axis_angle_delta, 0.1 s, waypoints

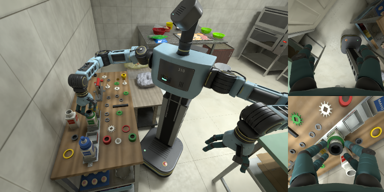R 464 -357 1019, 0 1 -100, 100 9 0, 39, tips 18 -28 131, 19 27 131, -19 28 130, -19 -28 131. L 362 340 1140, 0 0 -100, 0 -100 0, 112, tips 19 66 131, 19 -66 131, -19 -66 131, -19 66 131. Base. Camera 733 192 1628, -64 -39 -66, -56 83 5

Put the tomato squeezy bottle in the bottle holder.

right position: 0.6 -0.8 3.0; rotation: -0.69 0.19 0.70 0.6; gripper: 3.9; thumb: 0.0 0.0 0.0; index: 0.0 0.0 0.0; middle: 0.0 0.0 0.0; ring: 0.0 0.0 0.0
left position: 0.0 0.1 0.0
base: 0.0 0.0 0.0
